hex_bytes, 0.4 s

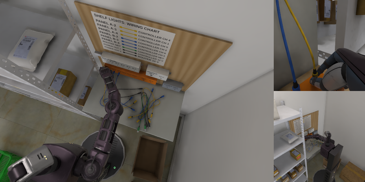R -217 1028 523, 37 71 60, -91 40 9, 0, tips 16 31 104, 13 49 106, 5 38 53, -9 36 47, -18 35 43. Base. Camera 1977, 1 94 33, 100 -1 0

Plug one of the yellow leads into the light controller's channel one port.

8168177DE8BF80E8C8FFF8237FB7FF800800800800800800800800800800800800800800800
